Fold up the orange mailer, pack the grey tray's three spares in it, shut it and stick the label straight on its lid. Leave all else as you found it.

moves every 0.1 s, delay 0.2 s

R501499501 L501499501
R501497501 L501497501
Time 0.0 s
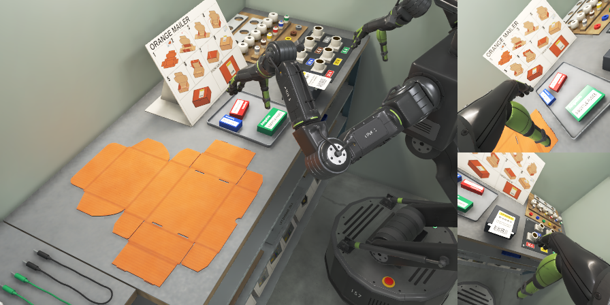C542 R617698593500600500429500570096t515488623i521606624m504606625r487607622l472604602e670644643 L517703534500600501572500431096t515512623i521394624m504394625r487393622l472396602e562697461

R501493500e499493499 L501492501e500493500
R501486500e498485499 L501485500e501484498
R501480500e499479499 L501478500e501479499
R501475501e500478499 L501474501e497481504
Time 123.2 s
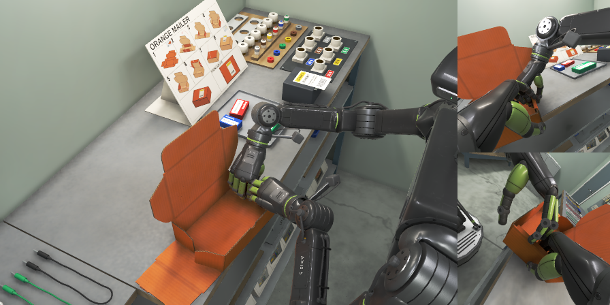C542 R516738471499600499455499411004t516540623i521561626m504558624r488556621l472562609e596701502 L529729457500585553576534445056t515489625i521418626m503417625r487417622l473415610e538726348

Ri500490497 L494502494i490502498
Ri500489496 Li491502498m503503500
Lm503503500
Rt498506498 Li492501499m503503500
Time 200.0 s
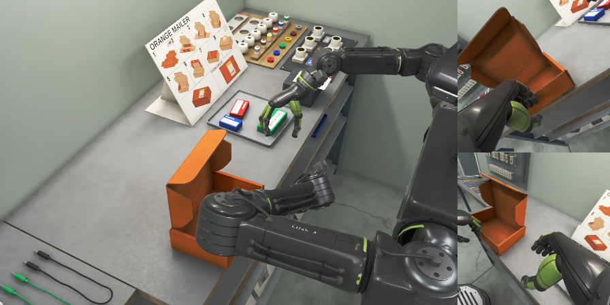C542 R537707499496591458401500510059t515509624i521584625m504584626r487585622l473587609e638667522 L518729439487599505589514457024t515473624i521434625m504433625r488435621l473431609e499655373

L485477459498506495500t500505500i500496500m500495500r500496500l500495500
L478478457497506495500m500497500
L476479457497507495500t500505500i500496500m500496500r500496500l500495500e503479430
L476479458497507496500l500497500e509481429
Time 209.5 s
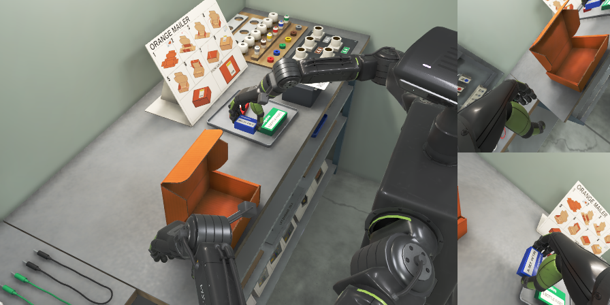C542 R515716519499600501412499548060t515509624i521584625m504584626r487583621l472580609e611673527 L478696385501600499564499423052t515486624i521420625m504419625r487419622l473417609e513646292

R520496448499498500500
R514497448
R506498448500498499500
R495499449500498499500
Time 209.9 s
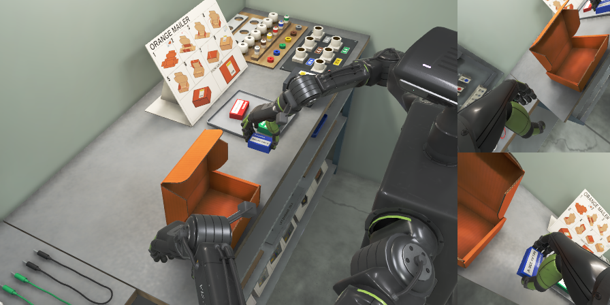C542 R524715496499600500411499545060t515509624i521584625m504584625r487583621l472580609e611674527 L478696385501600499564499423052t515486624i521420625m504419625r487419622l473417609e513646292

R485499450
R479500450e441513477
R476500450e441510472
R476499450e444509467
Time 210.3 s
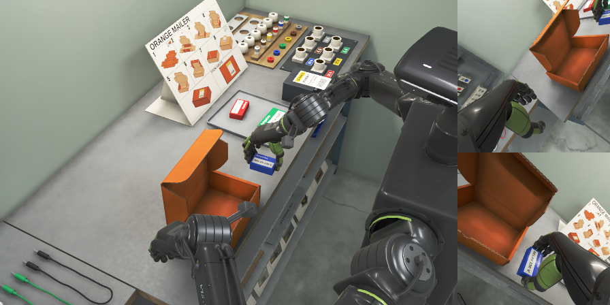C542 R521715471500600500410500544060t515509624i521584625m504584625r487583621l472580609e586682519 L478696385501600499564499423052t515486624i521420625m504419625r487419622l473417609e513646292

R476500450e449508463
R476499450e453505460
R476500452e459503459
R472500459e464493465
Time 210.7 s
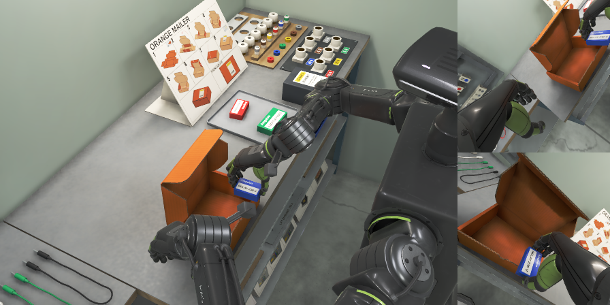C542 R511715452500600500410500544060t514509624i521584626m504584625r488581621l472580609e569685507 L478696384501600499564499423052t515486624i521420625m504419625r487419622l473417609e513646292

R468501469e470485472
R462504485e480488480
R460509499e489495486
R472522504e498505493
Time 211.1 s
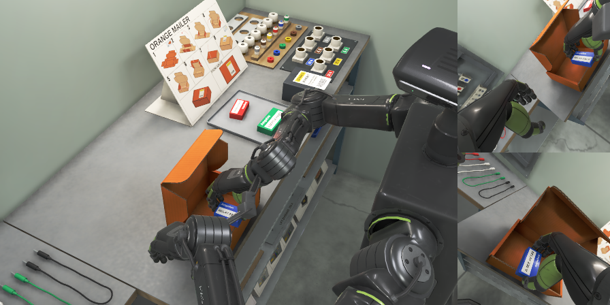C542 R499716434501600501410500544060t514509624i521584626m504584625r488581621l472580609e553682492 L478696384501600499564499423052t515486624i521420625m504419625r487419622l473417609e513646292

R487534504
R497539502
R500538501t501512500r500499500
R502530501
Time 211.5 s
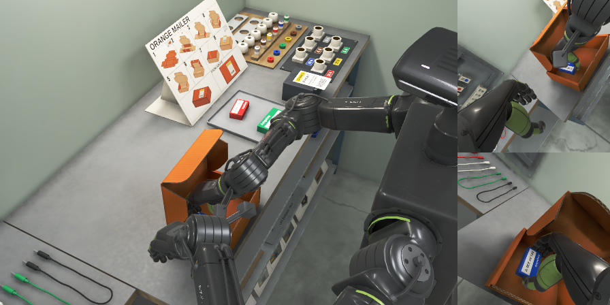C542 R486725433501600500410501543060t514509624i521584626m504584625r488581621l472580609e550684487 L478696384501600499564499423052t515486624i521420625m504419625r487419622l473417609e513646292

R502519501t501509500i500495500m500497500
R501508501t500503500i500498500m500499500
R501503500t500499500i500501500m500501500r500502500l500501500
Rt500497500i500504500m500504500r500504500l500504500
